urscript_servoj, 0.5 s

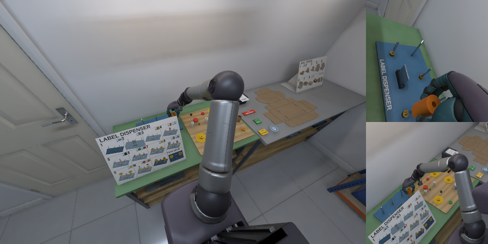R joints 30 42 20 88 32 40 -87, 607 -44 140, -1 0 -100, 67 74 -1, 25, tips 15 27 124, 24 67 125, 6 66 125, -10 43 56, -22 41 51. Torso joints 700. Base. Camera 16 123 763, 62 -25 -75, -37 -93 0
servoj([0.5165, 0.7256, 0.3448, 1.5339, 0.5574, 0.6954, -1.5178])
rq_move(189)
set_thumb([0.015, 0.027, 0.124])
set_index([0.024, 0.067, 0.125])
set_middle([0.006, 0.066, 0.125])
set_ring([-0.010, 0.043, 0.056])
set_little([-0.022, 0.041, 0.051])
set_torso([0.700])
set_base([0.000, 0.000, 0.0000])

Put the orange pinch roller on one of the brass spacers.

servoj([0.2206, 0.8772, 0.2663, 1.2223, 0.4710, 0.7036, -1.2323])
rq_move(229)
set_thumb([0.016, 0.040, 0.121])
set_index([0.023, 0.060, 0.123])
set_middle([0.006, 0.060, 0.123])
set_little([-0.021, 0.041, 0.051])
